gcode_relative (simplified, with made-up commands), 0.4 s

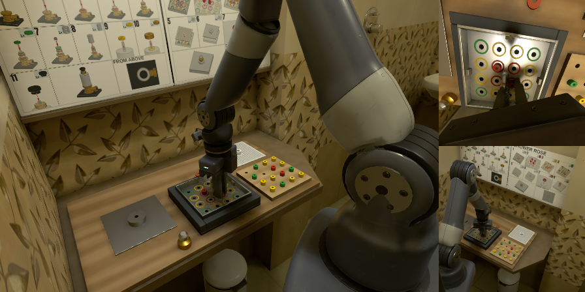R 412 -101 49, 0 0 -100, -2 -100 0, 14. Base. Camera 109 390 492, 46 -75 -47, -87 -50 -5

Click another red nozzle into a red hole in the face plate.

G91 G1 X0.4 Y-0.5 Z5.8 A0.0 B0.0 C0.0 S0.3
